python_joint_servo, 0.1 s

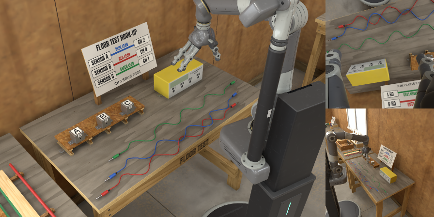R joints -24 -4 -11 111 -26 86 -102, 452 88 348, 0 0 -100, 0 100 0, 152, tips 0 -93 176, 30 125 157, 0 90 178, -30 125 157. Torso joints 773. Base. Camera -785 908 1278, 69 -35 -63, -45 -89 0
arm.servo_j([-0.416, -0.064, -0.187, 1.946, -0.447, 1.496, -1.772])
arm.gripper.move(0.152)
arm.move_thumb(0.000, -0.093, 0.176)
arm.move_index(0.030, 0.125, 0.157)
arm.move_middle(0.000, 0.090, 0.178)
arm.move_ring(-0.030, 0.125, 0.157)
torso.move(0.773)
base.move(0.000, 0.000, 0.000)

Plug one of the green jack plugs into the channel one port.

arm.servo_j([-0.400, -0.051, -0.200, 1.952, -0.436, 1.473, -1.758])
arm.move_thumb(0.000, -0.089, 0.176)
arm.move_middle(0.000, 0.086, 0.178)
